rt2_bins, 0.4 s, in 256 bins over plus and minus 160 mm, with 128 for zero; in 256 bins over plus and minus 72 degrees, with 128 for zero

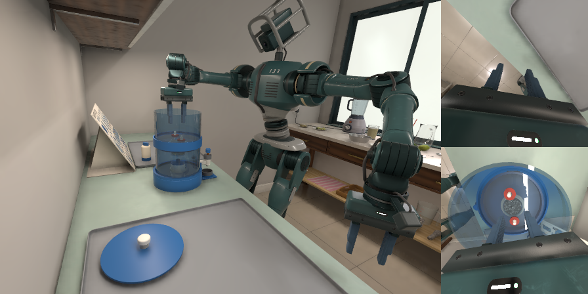R 546 -36 263, 0 0 -100, 100 -7 0, 41. L 429 617 84, 1 -1 -100, 42 -91 1, 46. Base. Camera 913 715 407, -59 -75 -28, -80 60 6

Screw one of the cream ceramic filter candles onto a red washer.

0 132 71 174 127 128 144 116 128 128 128 128 128 128 148 128 128 128
